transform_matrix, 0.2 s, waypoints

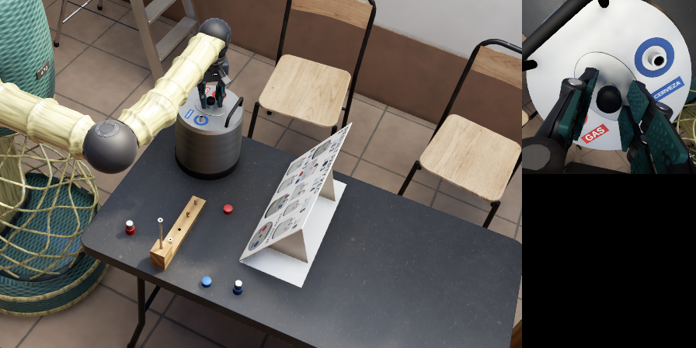R 638 164 258, 0 0 -100, -85 -53 0, 34. Camera 1081 -1120 1535, -13 64 -76, 94 31 10
matrix: 0.533 -0.846 -0.005 0.638 -0.846 -0.533 0.001 0.164 -0.003 0.003 -1.000 0.258; gripper: 0.034

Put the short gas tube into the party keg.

matrix: 0.533 -0.846 -0.005 0.638 -0.846 -0.533 0.001 0.164 -0.003 0.004 -1.000 0.266
